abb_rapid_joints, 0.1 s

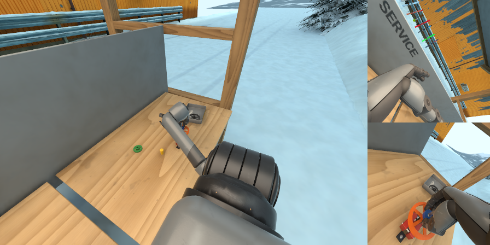R joints -3 20 28 104 -7 -85 48, 398 -611 138, 1 1 -100, 28 -96 0, 18, tips 17 30 123, 25 64 123, 6 65 123, -13 42 57. L joints 10 61 35 121 98 -59 99, 533 322 628, 31 -95 10, -92 -27 30, 96, tips 17 13 122, 29 -106 123, 6 -107 125, -18 -107 121. Torso joints 782. Base. Head -62 41. Camera 90 -72 706, 36 -67 -65, -88 -47 0
T_ROB_R: MoveAbsJ [-3.3,20.2,27.9,103.7,-7.1,-84.8,48.2], vmax, fine, tool0;
T_ROB_R: g_MoveTo 18.4;
T_ROB_R: Set_thumb [16.5,29.5,122.8];
T_ROB_R: Set_index [25.1,63.9,123.5];
T_ROB_R: Set_middle [5.6,65.0,123.4];
T_ROB_R: Set_ring [-13.5,41.9,57.2];
T_ROB_L: MoveAbsJ [10.2,61.2,35.2,121.4,97.8,-59.0,98.5], vmax, fine, tool0;
T_ROB_L: g_MoveTo 96.0;
T_ROB_L: Set_thumb [16.9,12.7,121.9];
T_ROB_L: Set_index [29.1,-106.0,123.5];
T_ROB_L: Set_middle [5.6,-106.9,124.6];
T_ROB_L: Set_ring [-18.0,-107.0,121.0];
Set_torso [782.3];
Set_base [0.0,0.0,0.0];
Set_head [-61.7,40.5];

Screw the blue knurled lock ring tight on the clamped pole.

T_ROB_R: MoveAbsJ [5.4,18.6,27.6,95.1,-20.8,-95.4,67.2], vmax, fine, tool0;
T_ROB_R: g_MoveTo 3.3;
T_ROB_R: Set_thumb [20.8,63.0,108.0];
T_ROB_R: Set_index [24.2,48.8,117.9];
T_ROB_R: Set_middle [5.6,49.6,116.5];
T_ROB_R: Set_ring [-13.2,41.2,57.6];
T_ROB_L: MoveAbsJ [10.4,61.4,35.0,121.5,97.7,-58.9,98.8], vmax, fine, tool0;
T_ROB_L: Set_thumb [16.8,12.6,122.0];
Set_torso [781.1];
